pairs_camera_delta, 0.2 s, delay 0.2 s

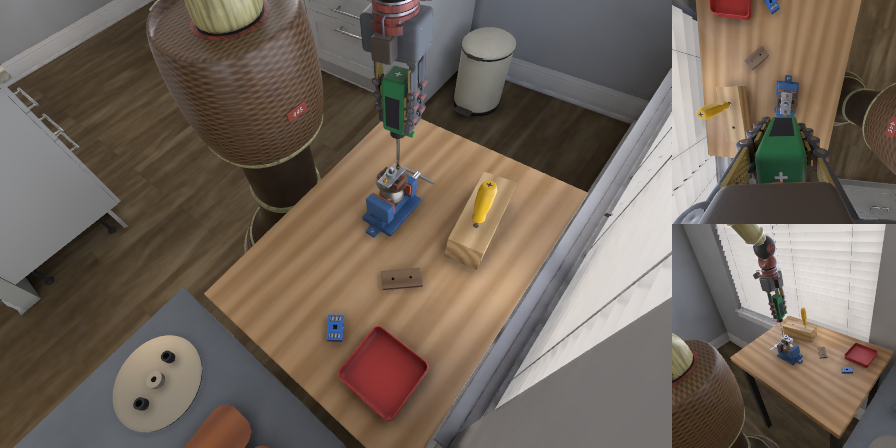R 107 -191 666, 15 55 82, -83 -38 40, 42. Camera 737, -13 -54 -83

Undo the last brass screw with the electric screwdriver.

position x=+0 y=+3 z=+6 rotation rx=-0.1 ry=+0.0 rz=-0.1 grip=-10
